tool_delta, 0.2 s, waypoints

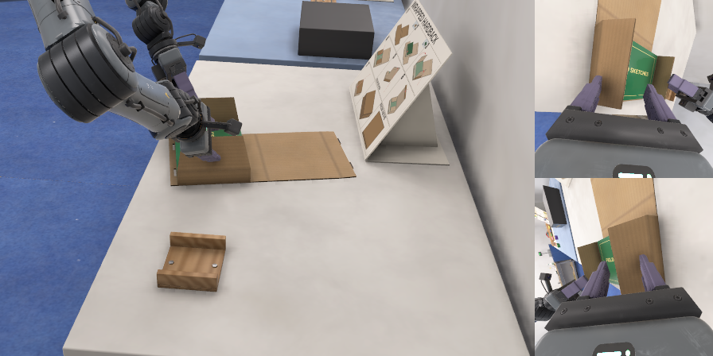R -91 637 1204, 26 65 71, 9 72 -69, 54. L -150 635 1382, 48 70 -53, 10 -64 -76, 74. Base. Camera 1577, 2 51 86, 100 -4 0

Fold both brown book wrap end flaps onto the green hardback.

R497493509506500502499 L494521510511507505513
